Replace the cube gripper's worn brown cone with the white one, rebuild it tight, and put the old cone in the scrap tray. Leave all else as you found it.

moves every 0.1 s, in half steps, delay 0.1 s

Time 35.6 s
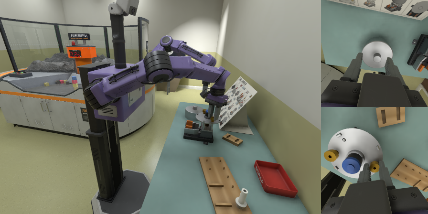C524 R568594427500600500571500429023e498523384 L575587504500600500476500403056e509508550

R499500502500362500500
R499500502500362500500e510540478
R499500502500362500500
R499500502500362500500
R499500502500362500500e508540484
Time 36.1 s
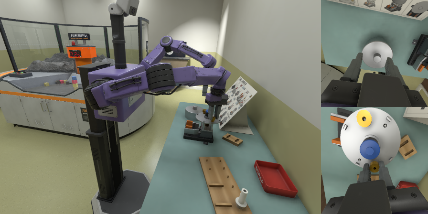C524 R568594427500600500592500540023e500534378 L575587504500600500476500403056e509508550

R499500502500362500500
R499500502500362500500
R497500501500360500500e508540491
R497500501500360500500
R497500501499362502500e506546494
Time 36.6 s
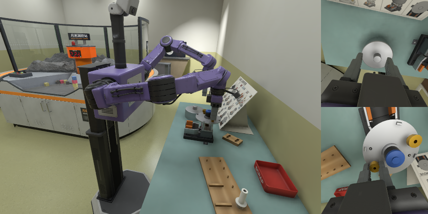C524 R569594427501600500517500599023e501540376 L575587504500600500476500403056e509508550

R498500499499362502500
R498500499499362502500
R498500499500370500500e506534502
R498500499500410500500
R500500500500456500500
